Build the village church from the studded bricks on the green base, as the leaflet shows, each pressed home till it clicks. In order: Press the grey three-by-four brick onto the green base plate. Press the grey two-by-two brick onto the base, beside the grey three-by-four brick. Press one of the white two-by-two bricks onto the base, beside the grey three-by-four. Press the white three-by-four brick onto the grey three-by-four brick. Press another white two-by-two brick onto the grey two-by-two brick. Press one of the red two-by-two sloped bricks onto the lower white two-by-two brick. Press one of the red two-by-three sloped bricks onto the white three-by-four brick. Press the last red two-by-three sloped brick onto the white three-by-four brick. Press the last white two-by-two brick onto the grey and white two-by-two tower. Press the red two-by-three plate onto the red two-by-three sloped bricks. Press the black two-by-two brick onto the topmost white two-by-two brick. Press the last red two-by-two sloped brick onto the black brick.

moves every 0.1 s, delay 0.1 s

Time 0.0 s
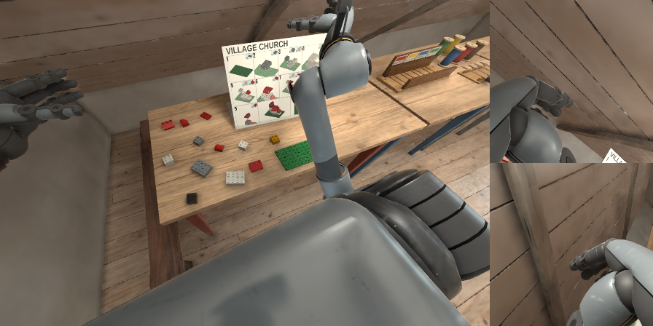C557 R542537381447506585583486553096t517487622i529606624m506607625r482607621e571615287 L419546317579505562562500421096t517513622i529394624m506393625r482393621e385568184

hold
R500497500 L500497500
R500491500e500491500 L500491500e500491500
R500483500e500482499 L500483500e500483500
R501477499e500478501 L501477499e500477500
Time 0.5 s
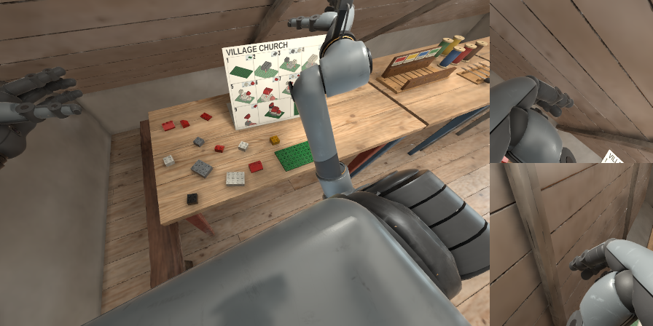C557 R542536381447506585583485553096t517487622i529606624m506607625r482607621e571615288 L419546317579505562562500421096t517513622i529394624m506393625r482393621e385567184

R501475499e500478505 L501475499e499476500
R500477500e500479503 L500477500e499478500
R499479501e499480501 L500479501e500479500
R500481500e500480499 L500481500e500480500
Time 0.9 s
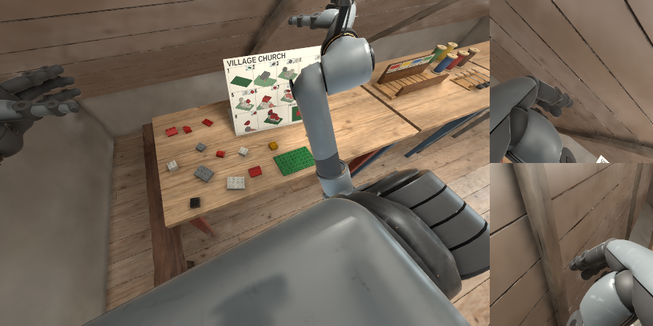C557 R542535381447506585583485553096t517487622i529606624m506607625r482607621e571614289 L419545317579505562562500421096t517513622i529394624m506393625r482393621e385566184

R500485500e501482494 L500485500e501485500
R500493500e501489492 L500492500e502493500
R500499500 L500498500e501498500
hold
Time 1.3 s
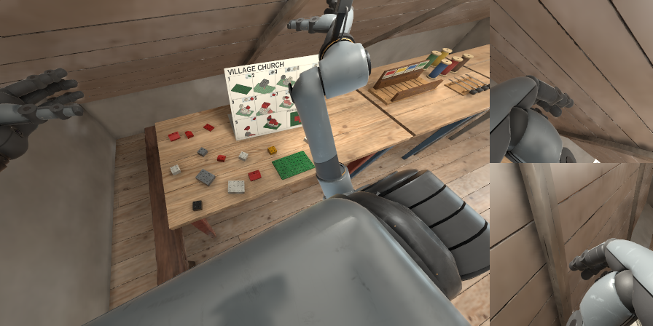C557 R542537381447506585583486553096t517487622i529606624m506607625r482607621e571615287 L419547317579505562562500421096t517513622i529394624m506393625r482393621e385568184

hold
hold
B500500499
B501500491
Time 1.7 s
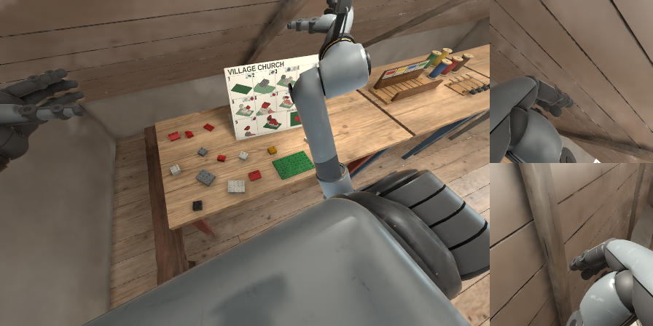C557 R542537381447506585583486553096t517487622i529606624m506607625r482607621e571615287 L419547317579505562562500421096t517513622i529394624m506393625r482393621e385568184

B503500477
R501500501 B504500466
B504500469
B502500485
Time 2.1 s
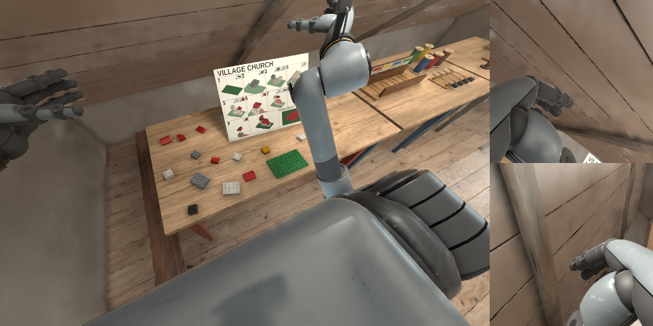C557 R542537381447506585583486553096t517487622i529606623m506607625r482607621e571615287 L419547317579505562562500421096t517513622i529394624m506393625r482393621e385568184

B500500498
R498498497 B500500502
B500500499
B501500496
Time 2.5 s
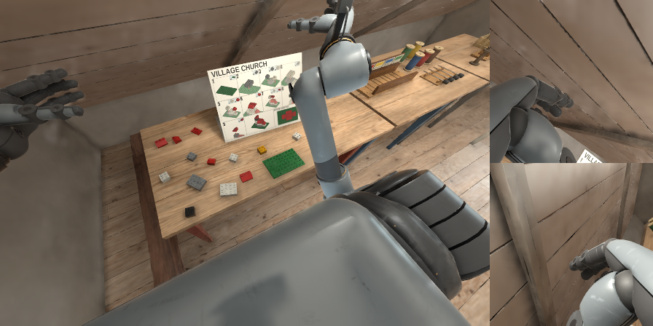C557 R542536381447506585583485553096t517487622i529606623m506607625r482607621e572615288 L419547318579505562562500421096t517513622i529394624m506393625r482393621e385568185

B501500493
B501500490
B501500489
B502500488
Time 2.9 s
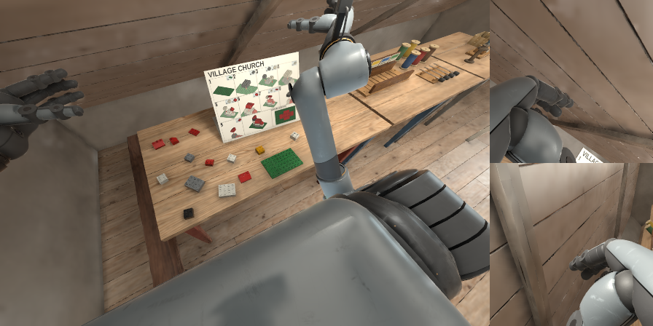C557 R542537381447506585583485553096t517487622i529606623m506607625r482607621e571615287 L419547317579505562562500421096t517513622i529394624m506393625r482393621e385568184

L500500500 B502500488
B501500487
B501500486
B502500485
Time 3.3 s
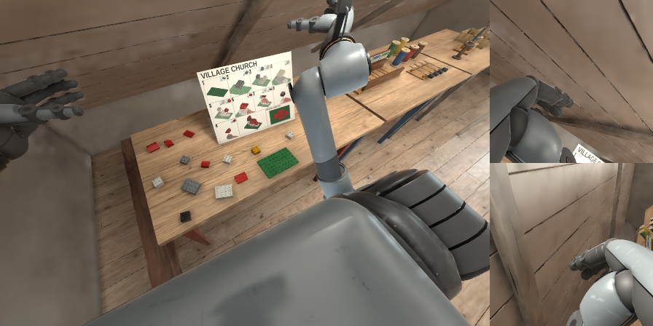C557 R542537381447506585583486553096t517487622i529606623m506607625r482607621e571615287 L419547317579505562562500421096t517513622i529394624m506393625r482393621e385568184

B502500484
B502500484
B502500483
B503500483
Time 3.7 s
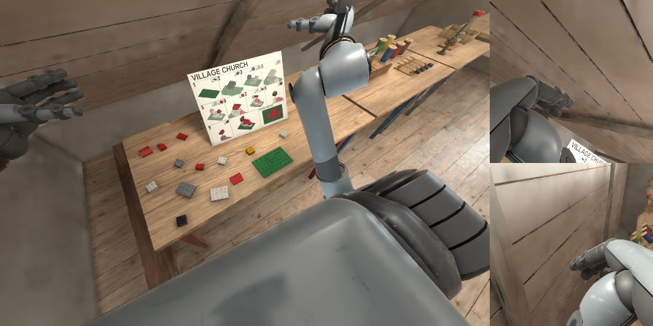C557 R542537381447506585583486553096t517487622i529606623m506607625r482607621e572615287 L419547317579505562562500421096t517513622i529394624m506393625r482393621e385568184

B502500483
B502500483
B502500483
B503500482
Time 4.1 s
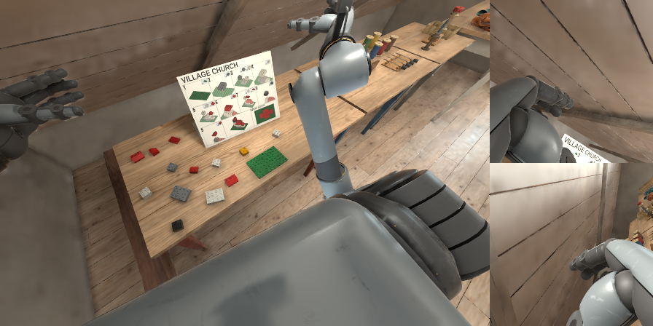C557 R542537381447506585583485553096t517487622i529606623m506607625r482607621e571615287 L419547317579505562562500421096t517513622i529394624m506393625r482393621e385568184

B502500483
B502500483
B502500484
B502500485
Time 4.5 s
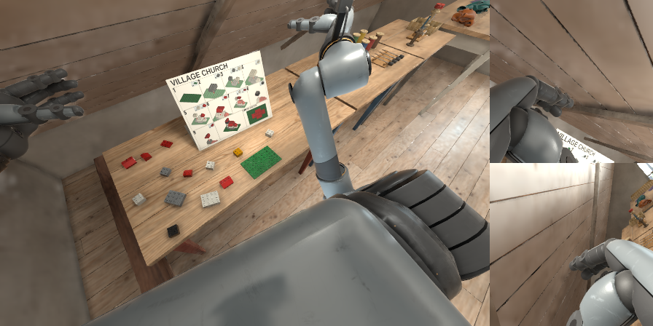C557 R542537381447506585583485553096t517487622i529606623m506607625r482607621e571615287 L419547317579505562562500421096t517513622i529394624m506393625r482393621e385568184

B502500486
B502500486
B502500487
B501500488
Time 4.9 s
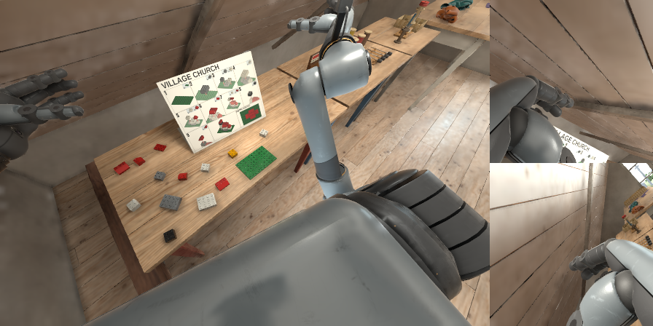C557 R542537381447506585583485553096t517487622i529606623m506607625r482607621e572615287 L419547317579505562562500421096t517513622i529394624m506393625r482393621e385568184

B501500490
B501500491
B501500493
B501500494
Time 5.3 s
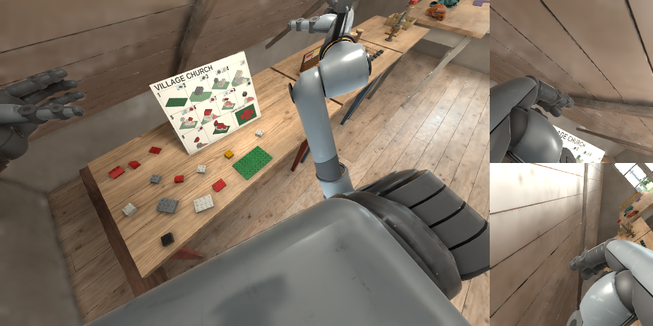C557 R542537381447506585583485553096t517487622i529606623m506607625r482607621e571615287 L419547317579505562562500421096t517513622i529394624m506393625r482393621e385568184

B501500495
B500500496
hold
hold
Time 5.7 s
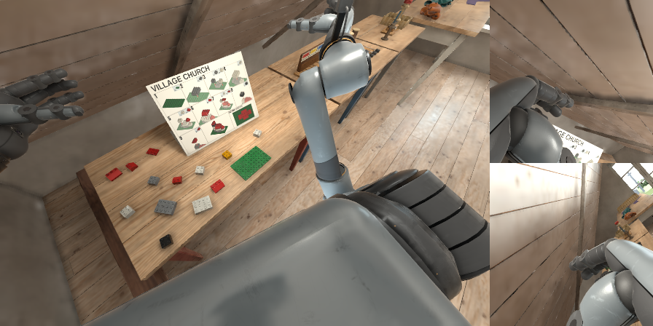C557 R542537381447506585583486553096t517487622i529606623m506607625r482607621e571615287 L419547317579505562562500421096t517513622i529394624m506393625r482393621e385568184

hold
hold
hold
hold
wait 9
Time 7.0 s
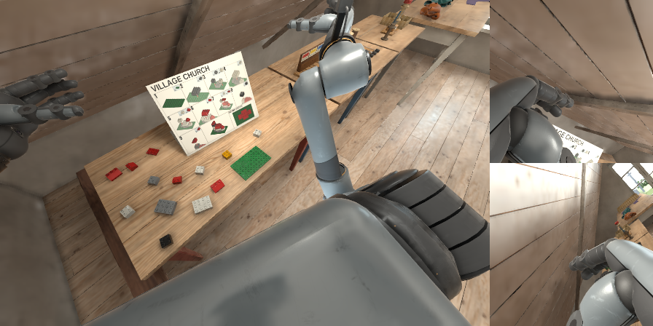C557 R542537381447506585583485553096t517487622i529606623m506607625r482607621e571615287 L419547317579505562562500421096t517513622i529394624m506393625r482393621e385568184

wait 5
Lm500505500r500501500
Lm500529496r502518501
Lm500553478r504547491
Li500501500m500552461r505562462
Lm500531457r503544447
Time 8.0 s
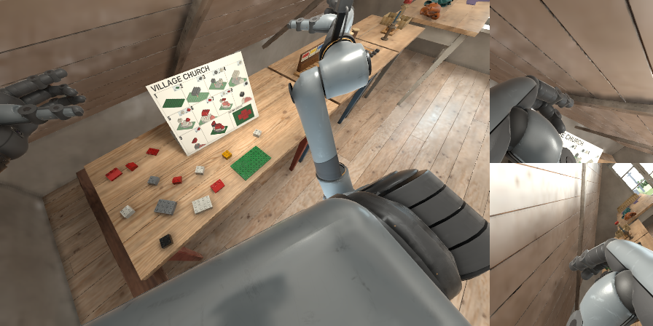C557 R542537381447506585583485553096t517487622i529606623m506607625r482607621e571615287 L419547317579505562562500421076t517513622i529395624m506445603r486442609e385568184

Lm500511472
Lr500502482
Lr500500495
L500501500500500499500t500498501i499506502r500500498
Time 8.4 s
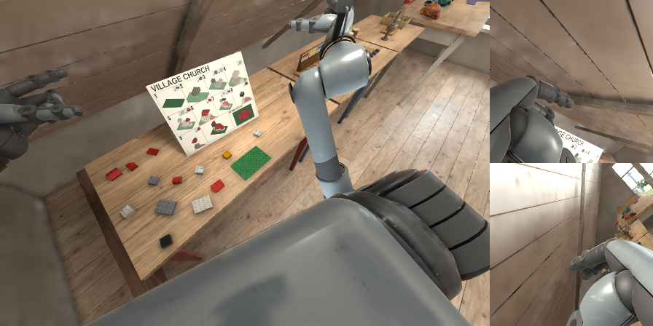C557 R542537381447506585583485553096t517487622i529606623m506607625r482607621e571615287 L419547317579505562562500421071t517513622i529395624m506456575r487460568e385568184

L501509502499500492500t500495501i499508501
L503520505499500484500t500496501
L505533509498499472500t500496501i500503500
L508544512497498462500t500496501
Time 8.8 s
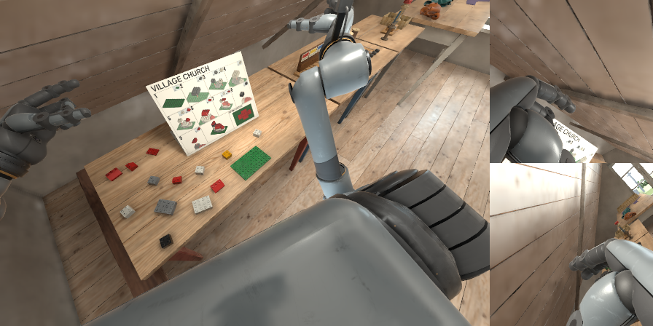C557 R542537381447506585583486553096t517487622i529606623m506607625r482607621e571615287 L420555320577487562560483422062t517508623i528403625m506456575r487460567e389579186

L512549513496496457500
L515550513494493455500
L517550513491491455500
L518548512489491456500
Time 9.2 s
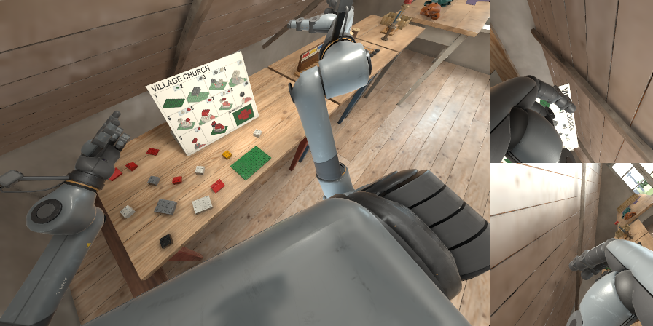C557 R542537381447506585583486553096t517487622i529606623m506607625r482607621e571615287 L425576326548448571541442430059t517505624i528403625m506456575r487460567e405603189

L517546512486493456500e521519509
L517544512484495456500
L518543512482497457500
L517541511482500457500
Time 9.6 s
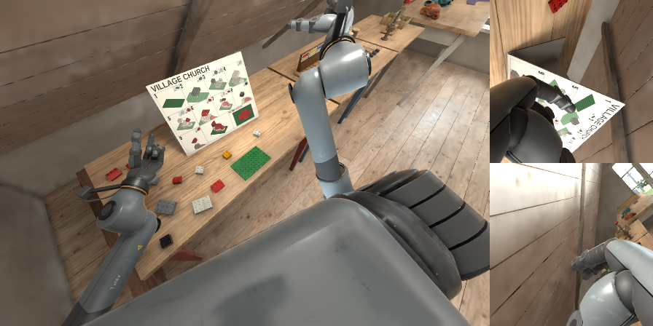C557 R542537381447506585583486553096t517487622i529606623m506607625r482607621e571615287 L431596332504448586496414449059t517505624i528403625m506456575r487460567e413610194

L514537509482502457500
L513534507481504457500
L511529505481504457500
L508525504481503457500e478487512
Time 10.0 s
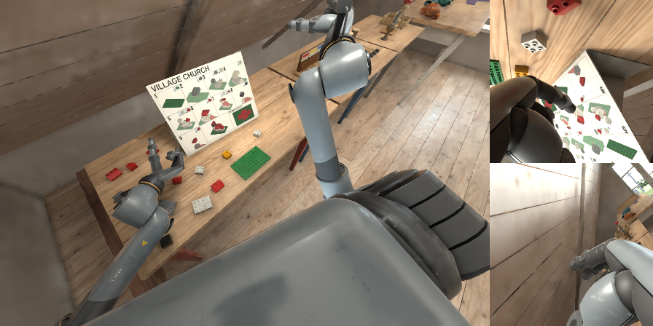C557 R542537381447506585583486553096t517487622i529606623m506607625r482607621e571615287 L436612336482479596438426472059t517505624i528403625m506456575r487460567e407608199

L505521503478500458500e476484514
L501516502475498460500e473480516
L497513499471495464500
L494511495468493468500
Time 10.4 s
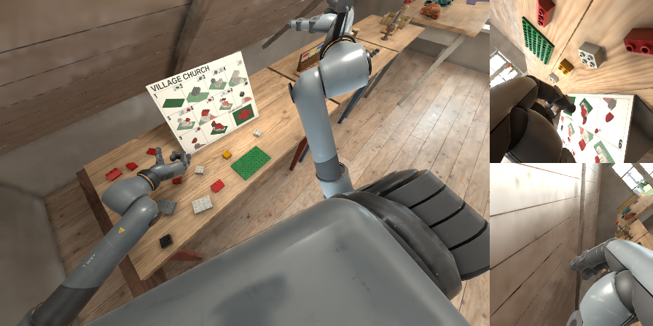C557 R542537381447506585583486553096t517487622i529606623m506607625r482607621e571615288 L437621336479526594406469488059t517505624i528403625m506456575r487460567e396600206

L491509485464495471500
L488507473463499474500e469456508
L487504458472503480500
L490502446483507485500
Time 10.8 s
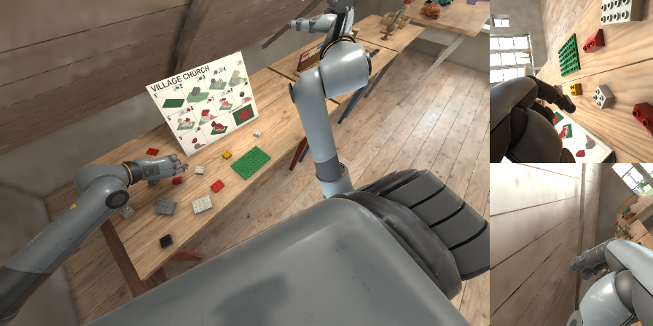C557 R542537381447506585583486553096t517487622i529606623m506607625r482607621e572615287 L433626324496572569400502492059t517505624i528403625m506456575r487460567e385583206

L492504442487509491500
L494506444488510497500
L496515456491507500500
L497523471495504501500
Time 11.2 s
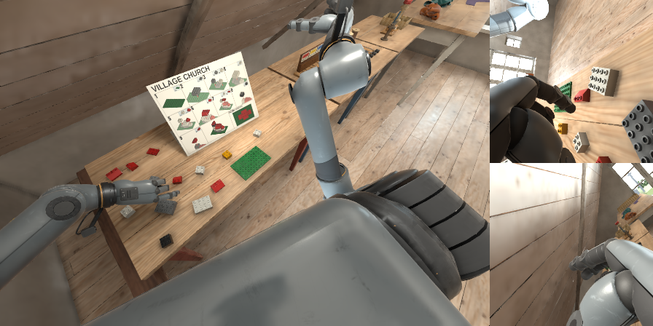C557 R542537381447506585583485553096t517487622i529606623m506607625r482607621e571615287 L431629301509583556400509502059t517505624i528403625m506456575r487460567e382571194

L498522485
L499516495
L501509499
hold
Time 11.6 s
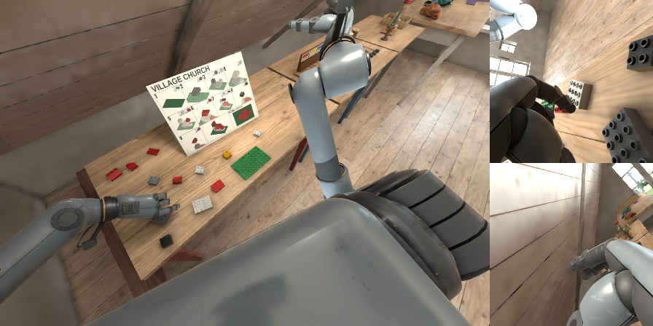C557 R542537381447506585583485553096t517487622i529606623m506607625r482607621e572615287 L430636297509584554400509504059t517505624i528403625m506456575r487460567e384572192

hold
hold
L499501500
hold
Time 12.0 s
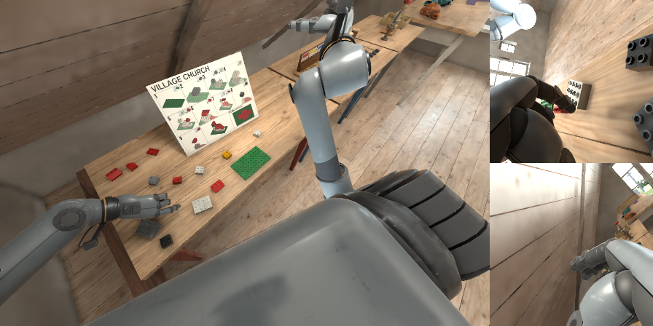C557 R542537381447506585583485553096t517487622i529606623m506607625r482607621e571615287 L430637297509584554400508504059t517505624i528403625m506456575r487460567e383572192

L500500499
L497498493500501500500
L491497486
L485496475499502500500
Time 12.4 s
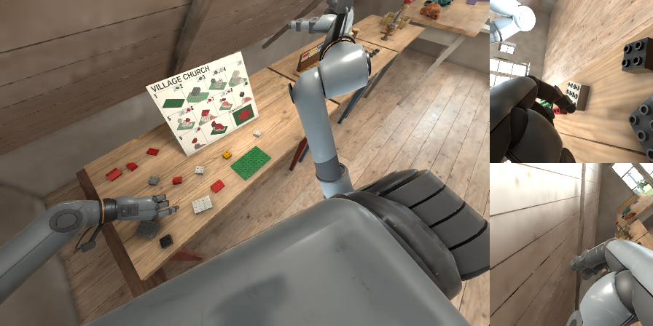C557 R542537381447506585583486553096t517487622i529606623m506607625r482607621e571615287 L428636294510584554400508505059t517505624i528403625m506456575r487460567e383570189

L481495467499504500500
L482497468500504500500
L486500474500503500500
L491503483500502500500
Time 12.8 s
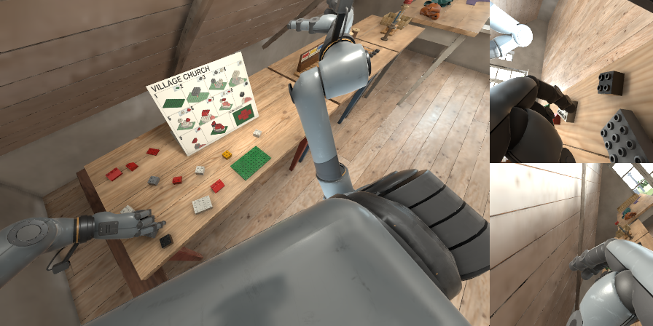C557 R542537381447506585583485553096t517487622i529606623m506607625r482607621e571615287 L421635281512584553401508510059t517505624i528403625m506456575r487460567e385558181

L495506492
L498505497
hold
L500501500
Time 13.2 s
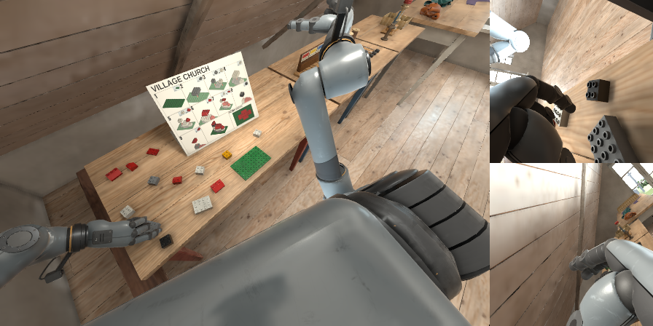C557 R542537381447506585583486553096t517487622i529606623m506607625r482607621e572615287 L420637278512584553401508511059t517505624i528403625m506456575r487460567e386558179

hold
Lt500499500i500502500
L498502500t500496500i500505500
L496504500
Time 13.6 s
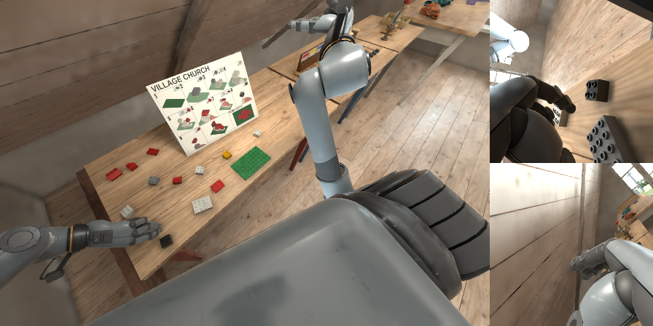C557 R542537381447506585583486553096t517487622i529606623m506607625r482607621e571615287 L420637278512584553401508511056t517503624i528406625m506456575r487460567e386559179

L495508501t500496500i500505500
L496512501t500497500i500505500
L497513500t500497500i500505500
L499512500t500497500i500505500
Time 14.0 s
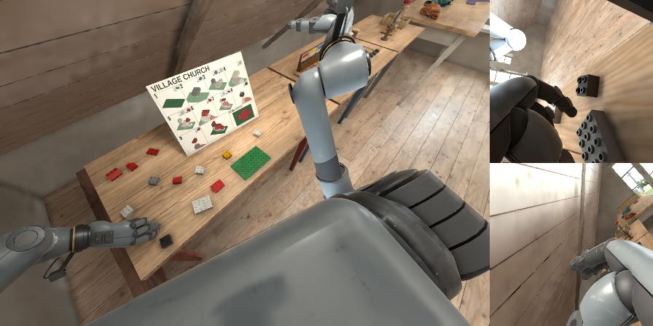C557 R542537381447506585583485553096t517487622i529606623m506607625r482607621e572615287 L418642278513584553401508511048t517499624i527412625m506456575r487460567e386563180

L500510500t500497500i500505500
L500507500t499497500i499505500
L500504499t499497500i499505500
Li500505500
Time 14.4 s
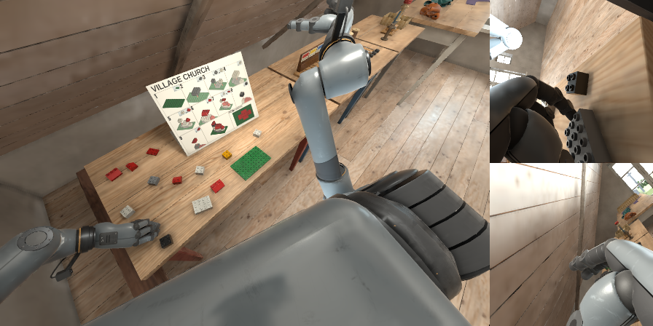C557 R542537381447506585583485553096t517487622i529606623m506607625r482607621e571615287 L418645278512584553401508511042t517496624i527418625m506456575r487460567e386565180

Lt500502500i500501500
L500500500t501489500i499512499m500500498r500500498
Lt502473498i498525495m500500497r500500497
Lt503460493i497535489m500500497r500500497
Lm500500497r500500497
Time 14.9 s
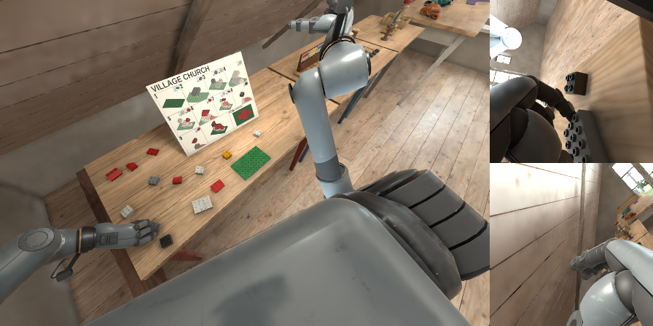C557 R542537381447506585583485553096t517487622i529606623m506607625r482607621e571615287 L418645278512584553401508510038t514493624i526421625m506456573r487460564e387565180

Lt506461492i497537488m500500497r500500497
L500498500m500500497r500500497
L502490502500501500500m500500497r500500497e497492502
L506481504500502500500e496489504
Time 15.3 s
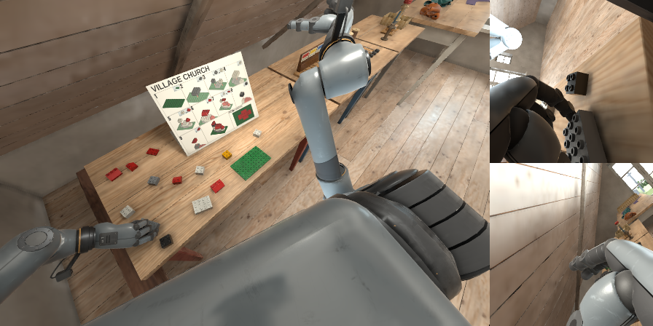C557 R542537381447506585583485553096t517487622i529606623m506607625r482607621e572615287 L418643279513584553401508511038t513493623i526421625m506456569r487460561e386564180

L518477515500503500500t508461493m500500497r500499497e495499511
L533479526500505499500e493513521
L543486534500507500500t509461493m500500497r500499498
L547492537500507500500
